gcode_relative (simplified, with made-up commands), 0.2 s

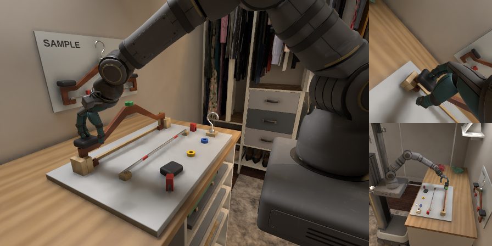R 609 180 962, 3 1 -100, 100 0 3, 56, tips 12 5 105, 18 74 105, 3 73 104. Base. Camera 163 471 1166, 45 -83 -33, -88 -48 0

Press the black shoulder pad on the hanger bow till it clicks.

G91 G1 X-0.3 Y-0.2 Z-0.3 A0.0 B0.0 C0.0 S55.2
